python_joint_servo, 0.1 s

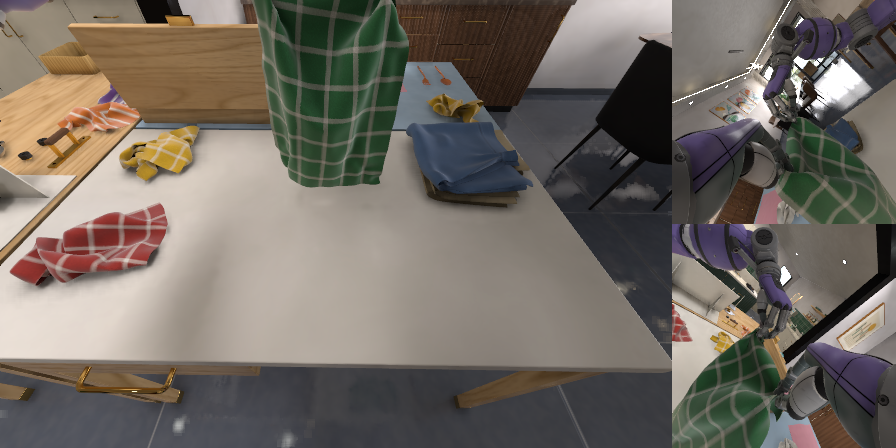R joints 124 33 -56 79 86 -68 -15, 647 -72 1193, 37 17 -91, 50 80 35, 0, tips 15 42 123, 22 53 126, 3 48 124, -12 47 121. L joints 120 29 -44 68 94 -77 -40, 646 87 1192, 36 -25 -90, -24 91 -35, 0, tips 13 -61 115, 22 -51 123, 3 -55 124, -13 -51 122. Torso joints 374. Base. Head 0 50. Camera 180 0 1249, 64 0 -77, 0 -100 0
right.servo_j([2.168, 0.573, -0.974, 1.370, 1.505, -1.180, -0.262])
right.gripper.move(0.000)
right.move_thumb(0.015, 0.042, 0.123)
right.move_index(0.022, 0.053, 0.126)
right.move_middle(0.003, 0.048, 0.124)
right.move_ring(-0.012, 0.047, 0.121)
left.servo_j([2.087, 0.508, -0.767, 1.190, 1.644, -1.339, -0.704])
left.gripper.move(0.000)
left.move_thumb(0.013, -0.061, 0.115)
left.move_index(0.022, -0.051, 0.123)
left.move_middle(0.003, -0.055, 0.124)
left.move_ring(-0.013, -0.051, 0.122)
torso.move(0.374)
base.move(0.000, 0.000, 0.000)
head.move(-0.002, 0.872)

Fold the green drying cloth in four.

right.servo_j([2.180, 0.530, -0.981, 1.284, 1.490, -1.174, -0.310])
right.move_thumb(0.020, 0.075, 0.105)
right.move_index(0.018, 0.026, 0.113)
right.move_middle(0.005, 0.039, 0.119)
left.servo_j([2.111, 0.467, -0.776, 1.101, 1.621, -1.331, -0.762])
left.move_thumb(0.020, -0.072, 0.107)
left.move_index(0.020, -0.036, 0.115)
left.move_middle(0.005, -0.046, 0.120)
head.move(0.000, 0.869)
